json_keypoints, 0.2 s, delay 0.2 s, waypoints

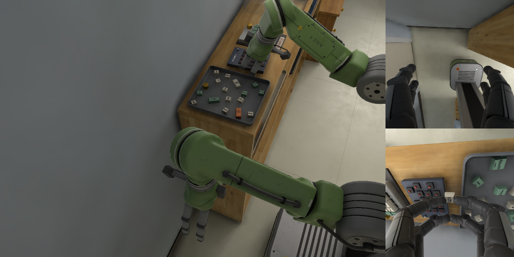R 484 -262 40, 30 -13 -94, 4 99 -12, 12, tips 18 -13 131, 18 15 131, -18 7 130, -18 -7 130. L 419 242 63, 0 0 -100, 0 -100 0, 126, tips 18 74 147, 18 -74 147, -18 -74 147, -18 74 147. Base. Camera 284 452 749, 31 -48 -82, -90 -43 -9
{"right": {"points": [447.6, -246.5, 153.7, 483.5, -277.6, 42.4, 484.8, -246.1, 38.5], "thumb": [18.4, -13.1, 130.7], "index": [18.4, 14.8, 131.3], "middle": [-18.4, 6.7, 130.0], "ring": [-18.4, -6.7, 130.0]}, "left": {"points": [419.1, 241.9, 182.9, 419.0, 168.8, 62.9, 418.9, 314.9, 62.9], "thumb": [18.4, 74.0, 146.6], "index": [18.4, -74.1, 146.5], "middle": [-18.4, -74.1, 146.5], "ring": [-18.4, 74.1, 146.5]}, "base": [0.0, 0.0, 0.000]}

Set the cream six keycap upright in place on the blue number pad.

{"right": {"points": [468.7, -307.0, 159.7, 506.6, -329.6, 47.6, 506.3, -309.8, 45.3], "thumb": [18.4, -10.5, 129.5], "index": [18.4, 9.9, 128.6], "middle": [-18.4, 4.6, 129.0], "ring": [-18.4, -4.6, 129.0]}, "left": {"points": [418.5, 242.2, 182.6, 418.3, 169.3, 62.5, 418.3, 315.4, 62.7]}, "base": [-0.2, 0.2, 0.000]}
